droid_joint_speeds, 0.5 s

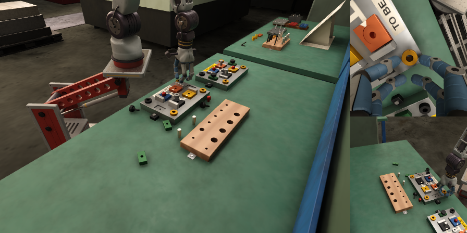R joints 32 18 139 -2 24 -144, 576 -187 52, -2 -1 -100, -41 91 0, 31, tips 19 -21 144, 18 26 146, -18 12 141, -18 -12 141. Torso joints 414. Base. Camera 553 -1070 503, -1 79 -61, 100 3 2

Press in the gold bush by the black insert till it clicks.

[0.00, -0.06, -0.01, 0.01, 0.07, -0.01, 0.71, -0.002, -0.004, 0.001, 0.000, -0.005, 0.000, 0.000, 0.019, 0.007, 0.000, -0.018, 0.008, 0.000, 0.000, 0.000, 0.000]
